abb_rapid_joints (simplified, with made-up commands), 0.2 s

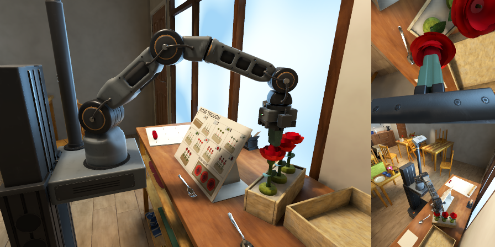R joints 27 41 70 0 69 73, 559 -257 257, 1 0 -100, 98 -17 1, 0. Torso joints 577. Base. Camera 86 -757 500, 32 90 -28, 94 -34 0
MoveAbsJ [27.3,41.5,69.7,0.3,68.6,72.7], v10, fine, tool0;
g_MoveTo 0.0;
Set_torso [577.2];
Set_base [0.0,0.0,0.0];

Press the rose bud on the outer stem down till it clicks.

MoveAbsJ [27.3,42.3,70.0,0.3,68.0,72.7], v30, fine, tool0;
Set_base [0.2,0.0,0.0];
